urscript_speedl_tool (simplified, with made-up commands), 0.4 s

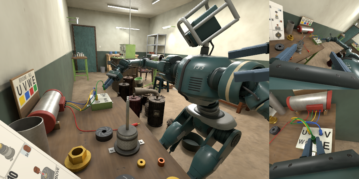R -182 236 782, -55 64 -54, -69 2 72, 14. L 240 26 300, -82 27 51, 42 -33 85, 110. Base. Camera 348, 1 31 95, 100 -3 0

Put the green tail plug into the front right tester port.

right: speedl(in_tool([-0.031, 0.022, 0.017, 0.02, 0.34, -0.10]), a=5)
right: rq_move(240)
left: speedl(in_tool([0.000, 0.000, 0.000, 0.00, 0.00, 0.00]), a=5)
left: rq_move(0)
set_base([0.000, 0.000, 0.000])
